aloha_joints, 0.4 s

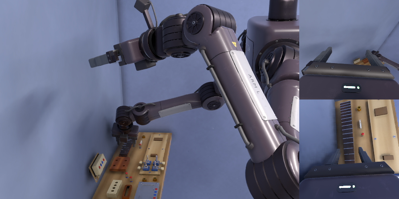R joints 30 23 -26 57 6 -78 -82, 601 -420 907, 11 -53 -84, -99 -2 -12, 59. L joints 24 67 21 139 -67 -4 -69, 473 195 1428, 80 -53 -29, -54 -84 5, 110. Torso joints 898. Base. Camera 260 1003 1592, 15 -94 -31, -99 -15 -3
[0.414, 1.169, 0.373, 2.428, -1.169, -0.061, -1.206, 1.00, 0.516, 0.404, -0.449, 0.993, 0.112, -1.361, -1.423, 0.53, 0.898, 0.000, 0.000, 0.000]

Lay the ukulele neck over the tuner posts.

[0.414, 1.169, 0.373, 2.429, -1.169, -0.061, -1.205, 1.00, 0.563, 0.370, -0.469, 0.835, 0.103, -1.256, -1.406, 0.53, 0.898, 0.000, 0.000, 0.000]
